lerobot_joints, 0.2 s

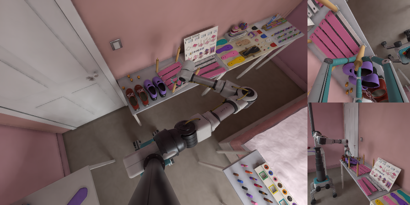R joints 52 91 -64 126 77 -69 -82, 449 -461 206, 20 3 -98, -49 87 -7, 20, tips 0 -17 198, 14 9 199, -14 9 199. Torso joints 431. Base. Camera 31 -36 1170, 32 -15 -93, -44 -90 0
{"j1.pos": 52.2, "j2.pos": 90.9, "j3.pos": -64.5, "j4.pos": 125.9, "j5.pos": 76.7, "j6.pos": -69.4, "j7.pos": -82.2, "grip.pos": 12, "thumb_x.pos": 0.0, "thumb_y.pos": -16.6, "thumb_z.pos": 197.8, "index_x.pos": 14.0, "index_y.pos": 8.5, "index_z.pos": 198.6, "middle_x.pos": -14.4, "middle_y.pos": 8.7, "middle_z.pos": 198.7, "t1.pos": 430.7, "forward.pos": 0.0, "left.pos": 0.0, "turn_left.pos": 0.0}

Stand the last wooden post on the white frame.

{"j1.pos": 51.6, "j2.pos": 90.7, "j3.pos": -64.9, "j4.pos": 125.7, "j5.pos": 75.9, "j6.pos": -68.6, "j7.pos": -82.0, "grip.pos": 11, "thumb_x.pos": 0.0, "thumb_y.pos": 5.6, "thumb_z.pos": 189.8, "index_x.pos": -19.2, "index_y.pos": -9.2, "index_z.pos": 182.6, "middle_x.pos": 18.4, "middle_y.pos": -11.4, "middle_z.pos": 181.7, "t1.pos": 430.7, "forward.pos": 0.0, "left.pos": 0.0, "turn_left.pos": 0.0}
